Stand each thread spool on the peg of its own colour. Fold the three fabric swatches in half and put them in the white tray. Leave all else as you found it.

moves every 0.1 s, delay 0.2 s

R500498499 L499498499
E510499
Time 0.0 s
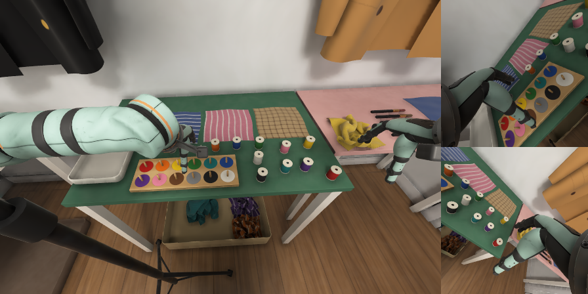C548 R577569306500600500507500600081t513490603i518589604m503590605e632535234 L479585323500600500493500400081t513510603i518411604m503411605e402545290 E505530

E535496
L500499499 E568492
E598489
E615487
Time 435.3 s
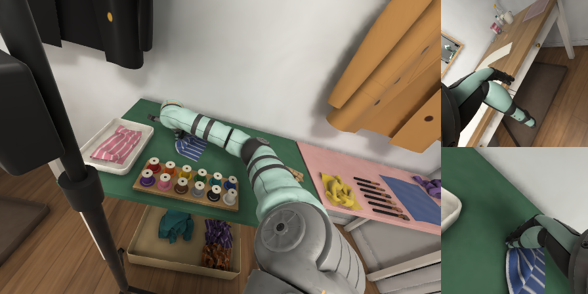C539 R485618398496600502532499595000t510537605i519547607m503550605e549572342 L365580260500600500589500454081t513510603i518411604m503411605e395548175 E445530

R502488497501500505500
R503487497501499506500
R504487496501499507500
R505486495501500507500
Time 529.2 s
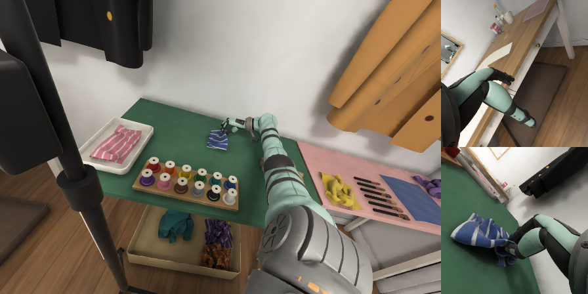C539 R534612416456589516413454518000t512529603i518540604m503541604e567579336 L365580260500600500589500454081t513510603i518411604m503411605e395548175 E445530

R500498498t500488500i499514499m501512499
Rt500495500i499505499m500505499
hold
hold
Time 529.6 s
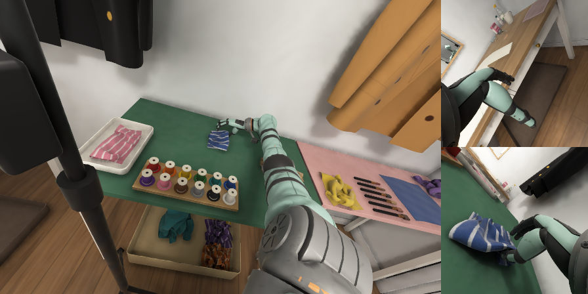C539 R534613416456589516413454518040t512512604i518565605m503565605e567578336 L365580260500600500589500454081t513510603i518411604m503411605e395547175 E445530

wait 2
R501497498
R501496498
R501495497
R502494497
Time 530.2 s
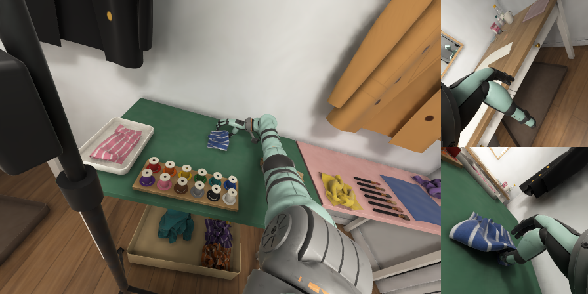C539 R534613416456589516413454518044t513511604i517567605m503567605e567578336 L365580260500600500589500454081t513510603i518411604m503411605e395547175 E445530

R502493497
R503492497
R504491497
R504490497
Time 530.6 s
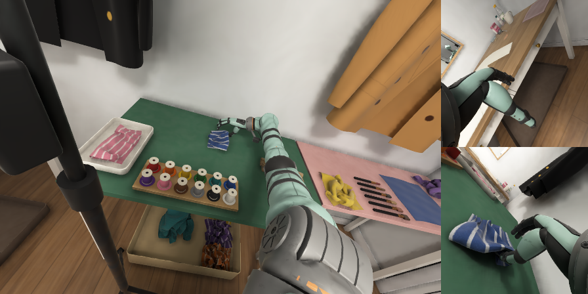C539 R535611416456589516413454518044t513511604i517567605m503567605e569579335 L365580260500600500589500454081t513510603i518411604m503411605e395547175 E445530

R504490497
R504489497499502500500
R504489497497507499500
R504489496496513498500
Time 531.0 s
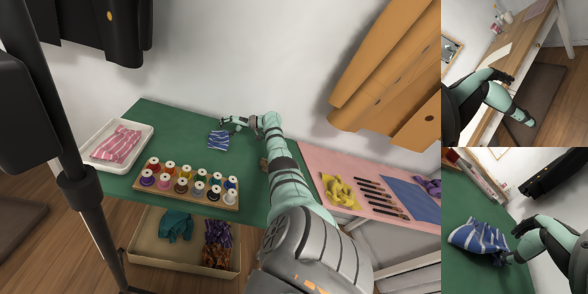C539 R537607415457589516413454520044t513511604i517567605m503567605e572579334 L365580260500600500589500454081t513510603i518411604m503411605e395547175 E445530

R504489495495516497500
R503489495495516497500
R502489495495516498500
R501489495495516498500
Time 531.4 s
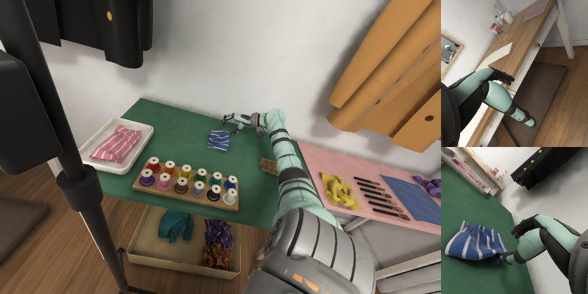C539 R538603414463591517417460539044t513511604i517567605m503567605e579582329 L365580259500600500589500454081t513510603i518411604m503411605e395548175 E445530

R499490494495516497500
R497491493495516497500
R495492492495515498500
R494494491494515498500
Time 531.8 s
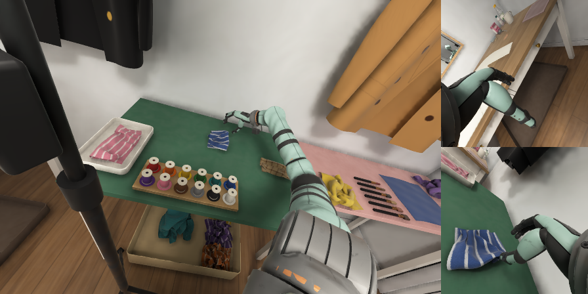C539 R538600412473595518430468564044t513511604i517567605m503567605e590580323 L365580260500600500589500454081t513510603i518411604m503411605e395548175 E445530

R494496491494516497500
R493496492495516497500
R493497492495516497500
R494499491494516497500
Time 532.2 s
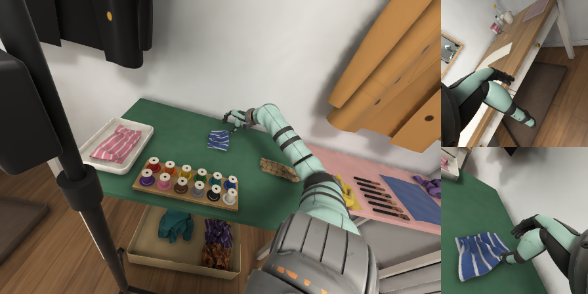C539 R536599409480597516444476579044t513511604i517567605m503567605e594575322 L365580260500600500589500454081t513510603i518411604m503411605e395548175 E445530

R494499491494516498500
R494500492495516498500
R494501492495516497500
R494501492494516497500
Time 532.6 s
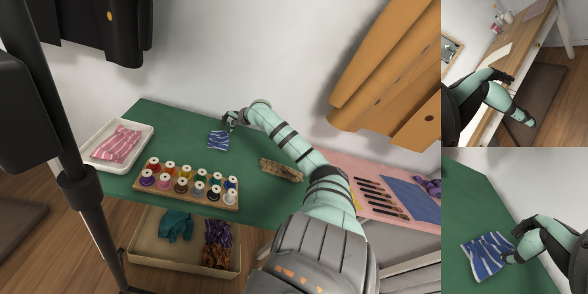C539 R533599406488599511465485592044t513511604i517567605m503567605e595569323 L365580260500600500589500454081t513510603i518411604m503411605e395548175 E445530

R495501492494515497500
R495502492495515497500
R496502493496514498500
R497501494496512498500
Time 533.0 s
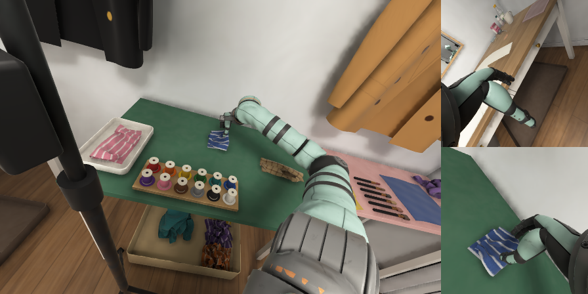C539 R531601402496600505490495599044t513511604i517567605m503567605e592562327 L365580260500600500589500454081t513510603i518411604m503411605e395548175 E445530

R498501495497509498500
R498500496498507499500
R499499496498505500500
R500498497499503500500
